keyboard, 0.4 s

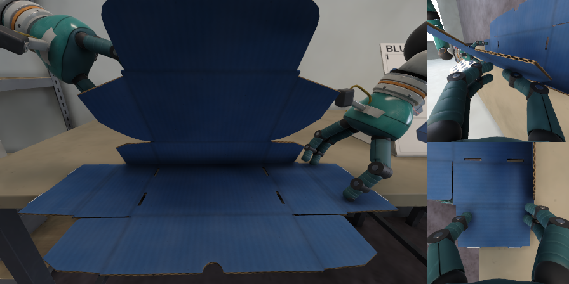R 216 172 281, -43 90 2, -7 -5 100, 91, tips 0 -55 146, 12 54 147, -12 53 147. L -115 35 272, 82 56 -10, -55 83 8, 15, tips 0 16 145, 12 -16 146, -12 -16 147. Base. Head 0 22. Camera 974, 0 37 93, 100 0 0

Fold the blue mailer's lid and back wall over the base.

R> z4 thumb 0 -1 0 L> f55 s50 i1 j9
